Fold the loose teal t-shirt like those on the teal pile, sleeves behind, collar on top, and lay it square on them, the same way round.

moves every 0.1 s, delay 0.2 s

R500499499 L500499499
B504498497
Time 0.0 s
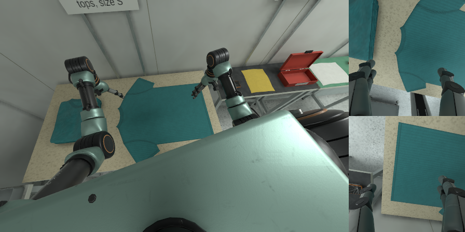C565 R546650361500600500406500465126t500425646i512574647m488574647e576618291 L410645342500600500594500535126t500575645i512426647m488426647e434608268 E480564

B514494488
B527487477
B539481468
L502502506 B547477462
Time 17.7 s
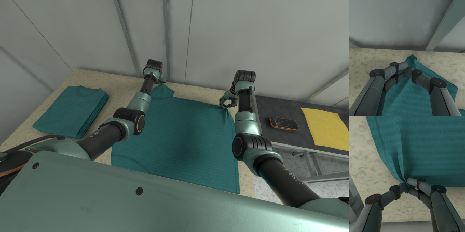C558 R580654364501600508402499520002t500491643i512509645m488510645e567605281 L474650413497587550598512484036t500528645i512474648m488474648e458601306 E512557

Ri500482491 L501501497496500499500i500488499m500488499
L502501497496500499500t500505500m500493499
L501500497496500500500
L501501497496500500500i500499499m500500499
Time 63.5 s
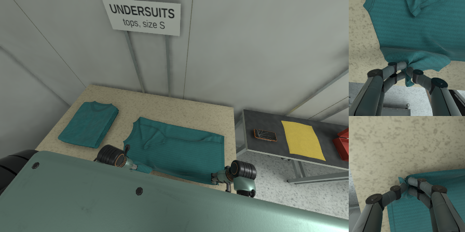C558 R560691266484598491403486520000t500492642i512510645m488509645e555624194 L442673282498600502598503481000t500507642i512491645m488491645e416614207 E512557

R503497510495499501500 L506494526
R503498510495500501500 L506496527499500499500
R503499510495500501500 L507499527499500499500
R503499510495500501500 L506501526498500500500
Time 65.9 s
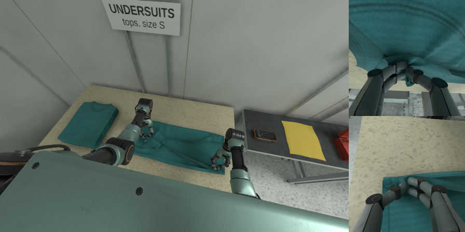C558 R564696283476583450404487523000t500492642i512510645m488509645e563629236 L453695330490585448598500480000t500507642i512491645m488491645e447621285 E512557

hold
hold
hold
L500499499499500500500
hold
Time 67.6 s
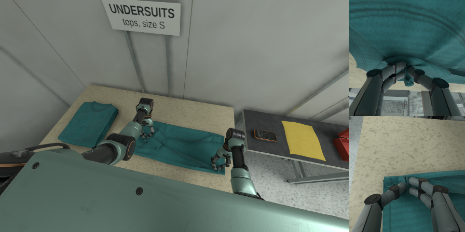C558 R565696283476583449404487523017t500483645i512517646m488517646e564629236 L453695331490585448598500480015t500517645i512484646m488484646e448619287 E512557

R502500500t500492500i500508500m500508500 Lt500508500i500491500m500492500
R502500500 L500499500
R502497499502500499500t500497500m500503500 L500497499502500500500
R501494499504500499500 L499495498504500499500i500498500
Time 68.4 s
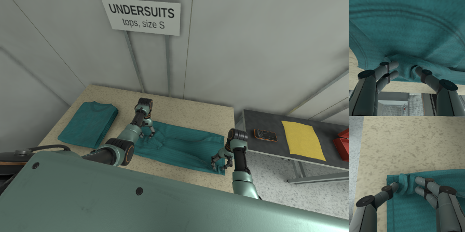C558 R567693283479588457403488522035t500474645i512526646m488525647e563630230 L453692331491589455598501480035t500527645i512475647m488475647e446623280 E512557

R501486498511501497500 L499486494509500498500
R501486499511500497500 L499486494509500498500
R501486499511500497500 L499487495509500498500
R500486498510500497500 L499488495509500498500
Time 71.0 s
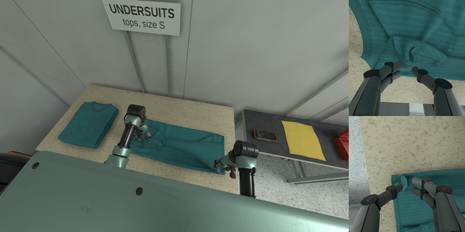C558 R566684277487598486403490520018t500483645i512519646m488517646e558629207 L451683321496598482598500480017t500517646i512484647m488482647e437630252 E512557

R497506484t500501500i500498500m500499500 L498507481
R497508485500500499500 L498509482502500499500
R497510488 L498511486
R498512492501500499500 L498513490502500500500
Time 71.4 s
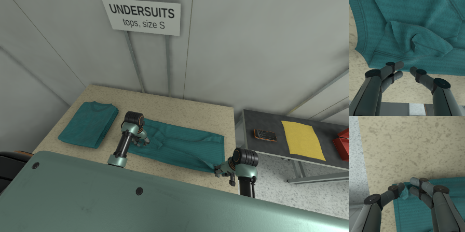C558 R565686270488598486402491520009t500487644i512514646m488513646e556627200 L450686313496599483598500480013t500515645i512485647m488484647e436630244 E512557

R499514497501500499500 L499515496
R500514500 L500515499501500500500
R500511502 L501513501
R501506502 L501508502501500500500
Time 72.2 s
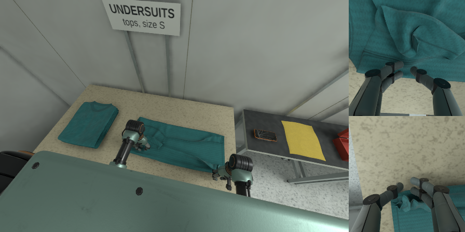C558 R565695269491599488402493520014t500484645i512515646m488515646e555627199 L450695311497599487598500480014t500516645i512485647m488485647e436630242 E512557

R504500512 L503499515502500499500
R504500514501500500500 L503500517502500500500
R504500515 L504500519502500500500
R504500515501500499500 L504499519502500500500
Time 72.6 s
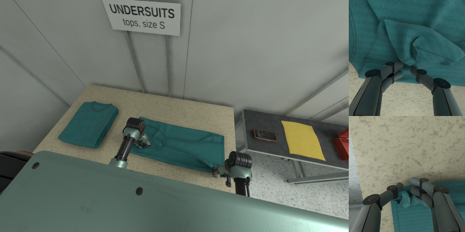C558 R566695274491599488402493520014t500484645i512515646m488515646e556628204 L451695316498599488598500480014t500516645i512485647m488485647e437630246 E512557

R505501514501500499500 L504499519502500499500
R505502513 L504499518502500499500
R506503514501500499500 L503499518502500500500
R505504513 L503499518503500500500
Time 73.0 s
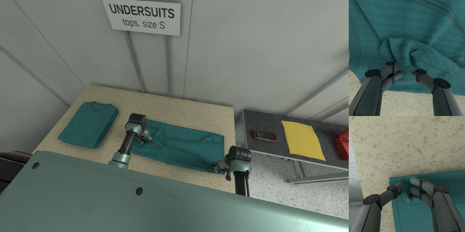C558 R568695280492599489402494520014t500484645i512515646m488515646e558629210 L453696325498600491598500480014t500516645i512485647m488485647e439630253 E512557

R505503514501500500500 L504499518
R506503514501500500500 L504500517502500499500
R507503513501500499500 L504499519
R507503513502500499500 L503499519502500500500
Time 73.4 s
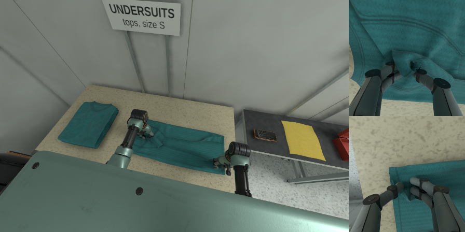C558 R570697287492599490402494520014t500484645i512515646m488515646e560630215 L454696333498600494598500480014t500516645i512485647m488485647e441629260 E512557

R506501513 L503499518502500500500
R506500514 L503499517502500500500
R506499514501500499500 L504499518503500499500
R506499514 L504499518
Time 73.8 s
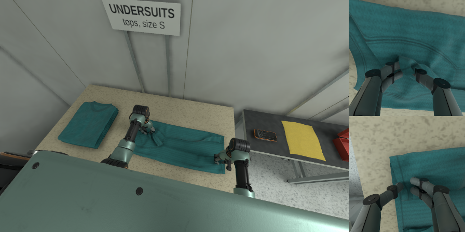C558 R573698293493599492402495520014t500484645i512515646m488515646e562630221 L456696341499600496598500480014t500516645i512485647m488485647e442628267 E512557

R505497514 L503499518502500500500
R505495514501500500500 L503499519502500500500
R504493512 L504498518502500499500
R504490510501500499500 L504496517503500499500
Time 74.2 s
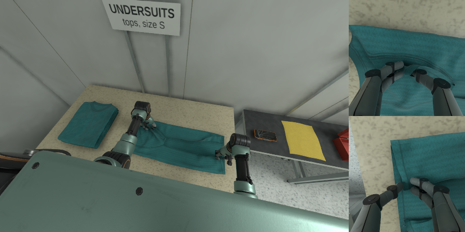C558 R575698299494600493402495520014t500484645i512515646m488515646e564630226 L457696350499600499598500480014t500516646i512485647m488485647e444626273 E512557

R503487508 L503493517
R501485505501500499500 L503490516502500500500
R501484504 L502486512502500500500
R500484503501500500500 L502483507502500500500
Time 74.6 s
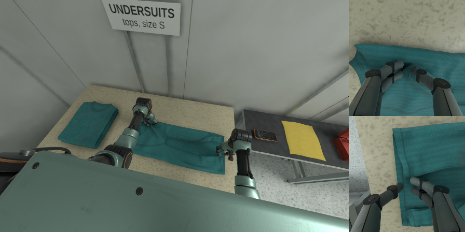C558 R577693304495600494402496520014t500484645i512515646m488515646e564630229 L459694358500600502598500480014t500516646i512485647m488485647e445623279 E512557

R500486502501500500500 L501483504502500500500
R500488500 L501485503
R500491500 L500489502501500499500
R500494500 L500493501
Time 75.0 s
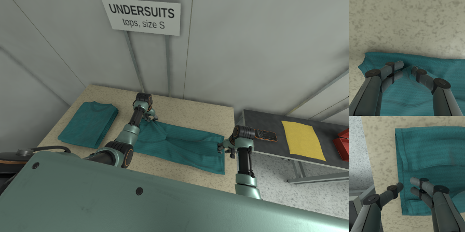C558 R577687305495600495402496520014t500484645i512515646m488515646e564630229 L459688361500600504598501480014t500516646i512485647m488485647e446623280 E512557

L500497500
hold
R500499499
hold
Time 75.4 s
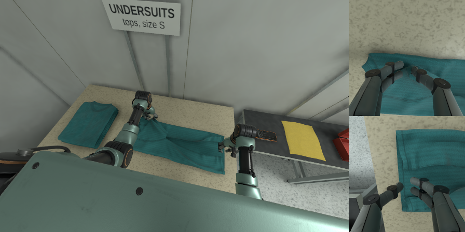C558 R577685305495600495402496520014t500484645i512515646m488515646e565630230 L459686362501600505598500480014t500516646i512485647m488485647e445623280 E512557

hold
L500500498t500495500i500506500m500505500
L501501497
Lt500495500m500505500
Lt500495500i500506500m500505500
Lt500495500i500506500m500505500
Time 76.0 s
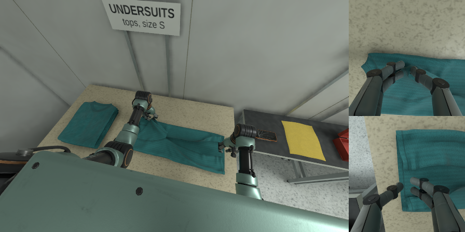C558 R577685305495600495402496520014t500484645i512515646m488515646e565630230 L460686361501600505598500480005t500512646i512490647m488489647e445623280 E512557

Lt500495500i500506500m500505500
Lt500494500i500506500m500506500
Lt500494499i500506499m500506499
Lt500493499m500506500
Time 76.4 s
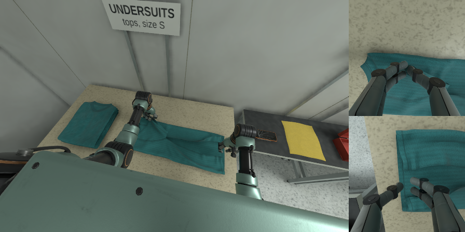C558 R577685305495600495402496520014t500484645i512515646m488515646e565630230 L460686361501600505598500480000t500508646i512494648m488493647e445623280 E512557

Lt500491496i500509496m500506497
Lt500479489i500518491m500515492
Lt500469480i500527485m500524486
Lt500468478i500528483m500525485
Li500527484m500524486
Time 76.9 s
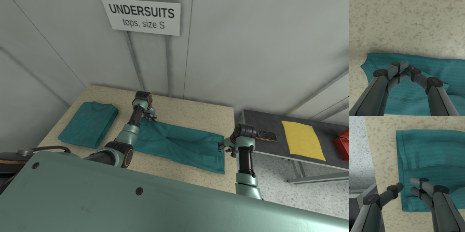C558 R577685305495600495402496520014t500484645i512515646m488515646e565630230 L460686361501600505598500480000t500505646i512496648m488496647e445623280 E512557

Lt500471480
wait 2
L499497497
L499495495501500500500
L499492492
R500499499 L498489489501500500500
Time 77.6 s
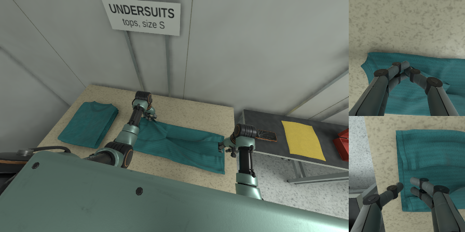C558 R577685305495600495402496520014t500484645i512515646m488515646e565630230 L460685360501600505598500480000t500504645i512497647m488497646e445624279 E512557

L497486486501500500500
L496485484501500500500
L496482480502500500500
L495480477
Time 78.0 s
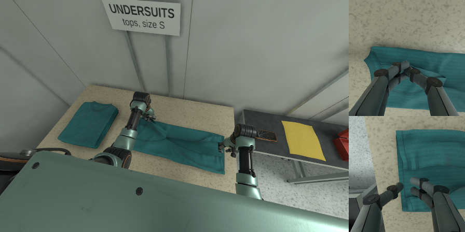C558 R577685305495600495402496520014t500484645i512515646m488515646e565630230 L458679354501600507598500480000t500504645i512497647m488497646e443626273 E512557

L494480475502500499500
L494480474
L494482471501500500500
L495485473
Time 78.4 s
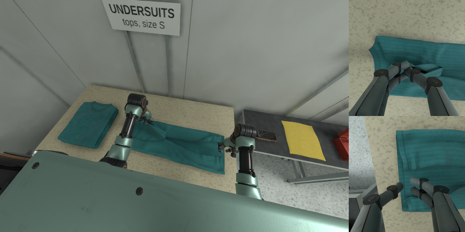C558 R577685305495600495402496520014t500484645i512515646m488515646e565630230 L456672345502599510598500480000t500504645i512497647m488497646e439629263 E512557

L496491482
hold
hold
hold
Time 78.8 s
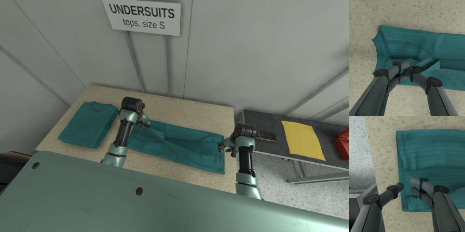C558 R577685305495600495402496520014t500484645i512515646m488515646e565630230 L455668338502599510598500480000t500504645i512497647m488497646e437630257 E512557

hold
hold
hold
hold
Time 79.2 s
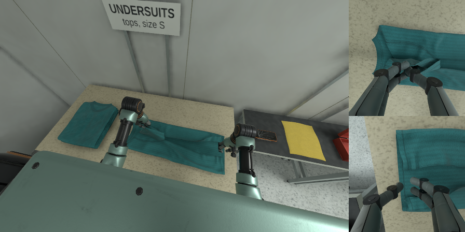C558 R577685305495600495402496520014t500484645i512515646m488515646e565630230 L455668338502599510598500480000t500504645i512497647m488497646e437630257 E512557

L500499499
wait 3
L497494486
L495490473
L493490466
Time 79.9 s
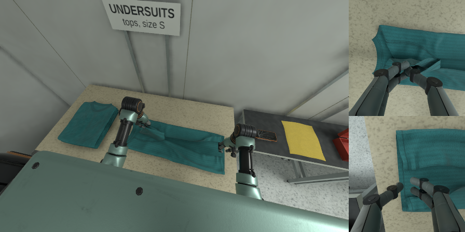C558 R577685305495600495402496520014t500484645i512515646m488515646e565630230 L455667336502599510598500480000t500504645i512497647m488497646e436630255 E512557

R500499498501500499500 L493491465
L493493467
R500499500500500500500 L493495467
L494497466
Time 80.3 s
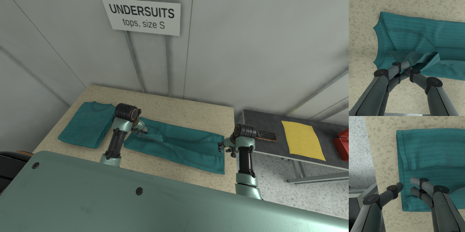C558 R577685305496600496402497520014t500484645i512515646m488515646e564630230 L452663322502599511598500480000t500504645i512497647m488497646e430629243 E512557

L494499466499500500500
L493500466
L493501467499500500500
L493503467498500500500
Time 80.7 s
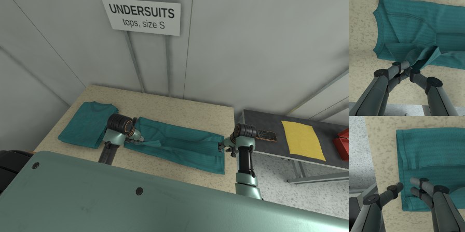C558 R577685305496600495402497520014t500484645i512515646m488515646e565630230 L449663308502599510598500480000t500504645i512497647m488497646e424626229 E512557

L493504467
L493505467499500500500
L494507467499500500500
L494508467498500501500
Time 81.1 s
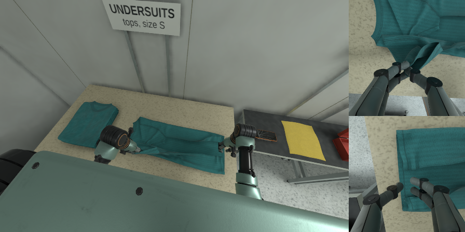C558 R577685306496600495402497520014t500484645i512515646m488515646e565630230 L446665294502600508598500480000t500504645i512497647m488497646e416619217 E512557

L494508468
L494510468499500500500
L494512469498500500500
L494513470
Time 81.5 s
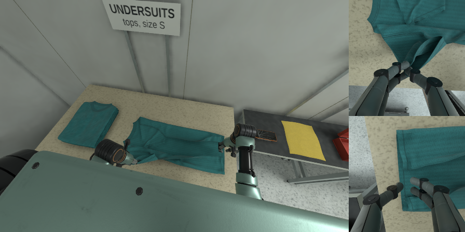C558 R577685306496600495402497520014t500484645i512515646m488515646e565630231 L443670279501600506598500480000t500504645i512497647m488497646e412610204 E512557

L494514471499500500500
L494515471499500500500
L495515473
L496514477
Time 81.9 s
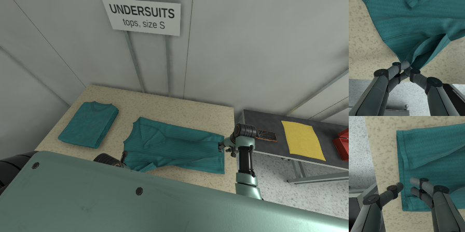C558 R577685306496600495402497520014t500484645i512515646m488515646e565630231 L441676267501600504598500480000t500504645i512497647m488498646e411601194 E512557

L496513481
L496511484
L498508488
L498506491
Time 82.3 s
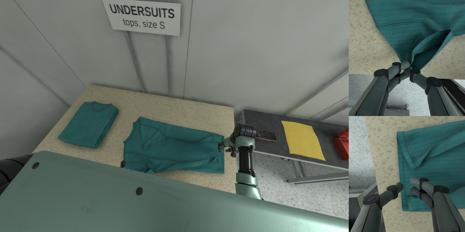C558 R577685306496600495402497520014t500484645i512515646m488515646e565630231 L439681259501600504598500480000t500504645i512497647m488498646e412595188 E512557

L499504494
hold
hold
hold
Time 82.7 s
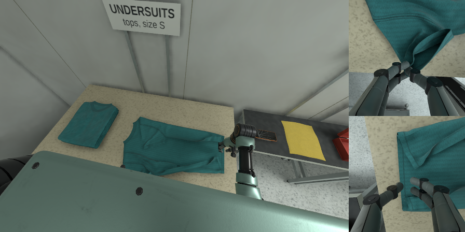C558 R577685306496600495402497520014t500484645i512515646m488515646e565630231 L439683257501600504598500481000t500504645i512497647m488498646e413594187 E512557

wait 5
L500498501
L501496504
L502494507
L502492509
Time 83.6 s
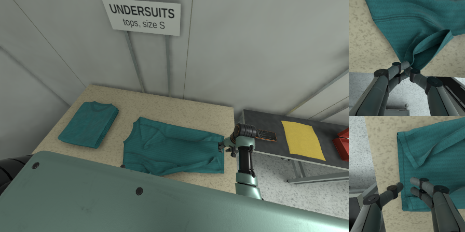C558 R577685306496600495402497520014t500484645i512515646m488515646e565630231 L439682258501600504598500480000t500504645i512497647m488498646e413594187 E512557

L503489513
L503487516501500500500
L504485519
L505484522
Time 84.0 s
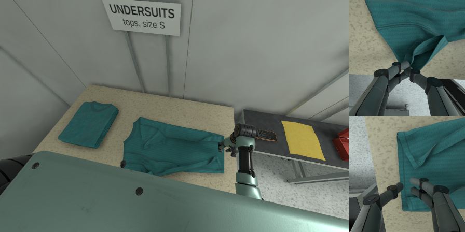C558 R577685306496600495402497520014t500484645i512515646m488515646e565630231 L440677265501600505598500480000t500504645i512497647m488498646e411597190 E512557

L505484524
L505484526501500500500
L506485527
L506486528501500500500
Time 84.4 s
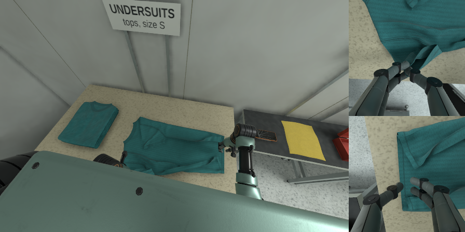C558 R577685306496600495402497520014t500484645i512515646m488515646e565630231 L443671275501600505598500481000t500504645i512497647m488498646e410605198 E512557

L506488529501500500500
L506490529501500500500
L507492530
L507493530502500500500
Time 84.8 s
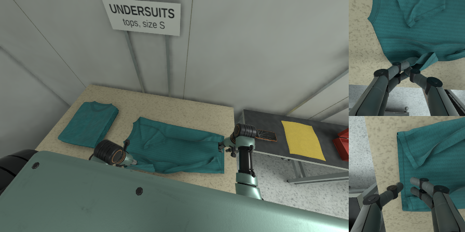C558 R577685306496600495402497520014t500484645i512515646m488515646e565630230 L445666288501600507598500480000t500504645i512497647m488497646e414615210 E512557

L506495530
L506496530
L507498531
L507499532499500500500
